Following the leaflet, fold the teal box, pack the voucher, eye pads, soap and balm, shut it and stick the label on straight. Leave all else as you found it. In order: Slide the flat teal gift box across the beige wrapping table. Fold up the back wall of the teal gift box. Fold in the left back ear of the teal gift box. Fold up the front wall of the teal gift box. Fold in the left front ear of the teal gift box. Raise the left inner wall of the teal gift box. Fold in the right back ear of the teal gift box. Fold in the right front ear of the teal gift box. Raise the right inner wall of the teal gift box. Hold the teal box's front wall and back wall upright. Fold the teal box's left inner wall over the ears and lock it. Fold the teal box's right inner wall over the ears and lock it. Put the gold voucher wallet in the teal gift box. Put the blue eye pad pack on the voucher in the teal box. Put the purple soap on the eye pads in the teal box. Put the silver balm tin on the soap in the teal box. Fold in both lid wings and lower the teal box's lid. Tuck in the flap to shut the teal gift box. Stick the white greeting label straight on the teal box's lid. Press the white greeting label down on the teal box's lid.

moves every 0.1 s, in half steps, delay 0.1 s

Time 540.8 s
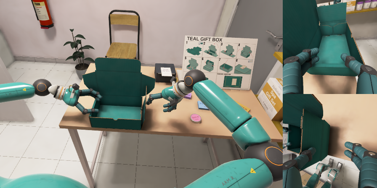C541 R523634387457585530590543509072t500456645i512544647m488544647e584597304 L458642394589546509501518402054t500536645i512465647m488465647e342609351

Rt500498500
R500502502500500500500 Lm500499500
Rt500497500
hold
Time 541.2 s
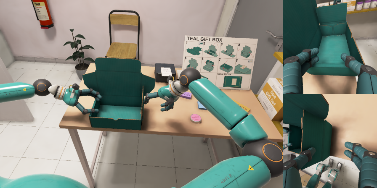C541 R523634387457585530590542509073t500455645i512544647m488544647e584596305 L458642394589546509500518402054t500536645i512465647m488465646e342609351

hold
Rt500498501
R500502504
hold
R500502502
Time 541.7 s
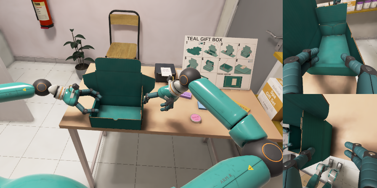C541 R523634387457585530590542509074t500453646i512544647m488544647e584596305 L458642394589546509501518402054t500536645i512465647m488465646e342609351

hold
hold
R478502502500500498500
R456504505 Lt500504501m500499501
R446510506500500496500t500503500i500497500m500497500
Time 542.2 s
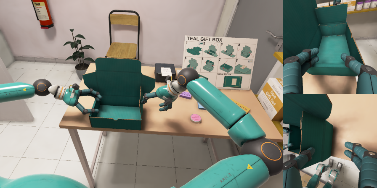C541 R518634388458585530590542509074t500454646i512544647m488544647e583597307 L458642394589546509500518402054t500536645i512465647m488465647e342609351

R448518504501500494500t500507500i500494500m500494500
R454526503501500490500t500511499i500489499m500490499
R460532502501500488500t500499500i500499500m500499500
R468540503500502482500t500495500
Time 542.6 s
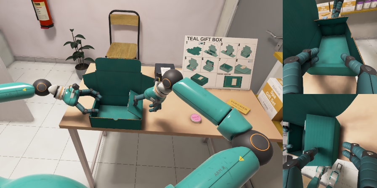C541 R509639388463588531593535510057t500463645i512537646m488537646e579597314 L458642394589546509501518402054t500536646i512465647m488464647e342609351

R474542503501504476500t500495500i500502500m500502500
R482538500503504472500t500497500e473490533 Lm500500499
R492534499503504468500t500504500i500496500m500496500
R498528500502504466500i500497500m500497500 L500522498m500500499
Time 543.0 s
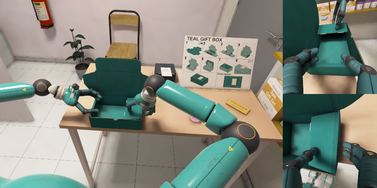C541 R505647388483593533599516507063t500459645i512539646m488539647e574596321 L458642394589546509501518402054t500536646i512465647m488465647e342609351

R500522500503504468500t500513498i500491499m500490499
R504518500501504470500t500523495i500483497m500483497
R506518501501504472500t500519496i500486498m500486498
R508516501501504476500t500515498i500490499m500491499 Lt500504500
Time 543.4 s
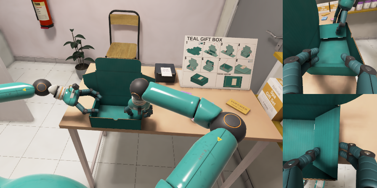C541 R506651387505594535600493505036t500472644i512525644m488525645e567595327 L458642394589546509501518402054t500536646i512465647m488465646e342609351

R508514501502504478500t500508499
R508514499500504482500t500505500i500497501m500499501
R506510499499504488500t500502500i500500501 Lm500500501
R504508500t500502501i500500501
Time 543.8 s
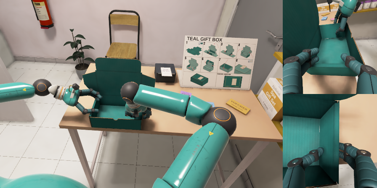C541 R507653387518592535598480502028t500477644i512521645m488522645e563595331 L458642394589546509501518402054t500536645i512465647m488465646e342609351

R502506500500502498500t500494502i500505501m500505501
Rt500492502i500505501m500505501
Rt500496501i500497501m500497501
Ri500496501m500496501 Lt500503501
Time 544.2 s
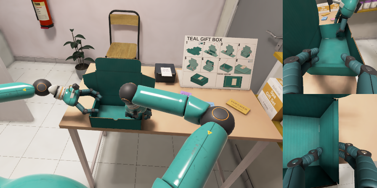C541 R507653387519592535598479501036t500473645i512525646m488525646e563595331 L458642394589546509501518402054t500536645i512465647m488465647e342609351

Rt500499500
Ri500495500m500495500
Ri500494500m500494500
Ri500494500m500494500 Lm500500499
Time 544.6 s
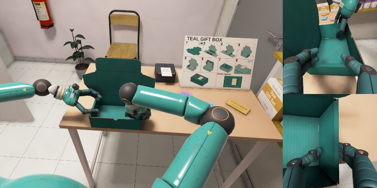C541 R507653387519592535598479501029t500473645i512518647m488519647e563595331 L458642394589546509501518402054t500536646i512465647m488465647e342609351

Ri500494500m500494500
Ri500500499m500494500
Ri500500499m500494499 Lt500504500
Ri500497499m500499499
Rt500512497i500487496m500491496
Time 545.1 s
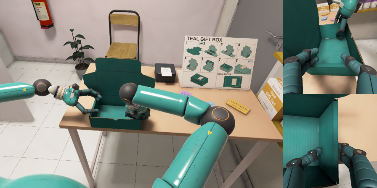C541 R507653387519592535598479501026t500472645i512517647m488513647e563595331 L458642394589546509501518402054t500536645i512465647m488465646e342609351

Rt500524492i500479492m500482492
Rt500531487i500474488m500475488
Rt500528487
Rt500527487i500473487m500475487 Lm500500501
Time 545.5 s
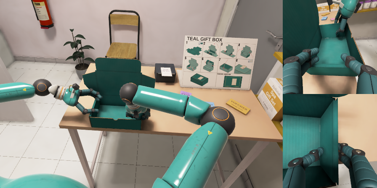C541 R508654387519592535598479501016t500479644i512513646m488511646e563595331 L458642394589546509500518402054t500536645i512465647m488465646e342609351

Rt500523489
Rt500518491i500477489m500478489
Lt500503501
Ri500477489
R490498501t500510496i500488495m500489495
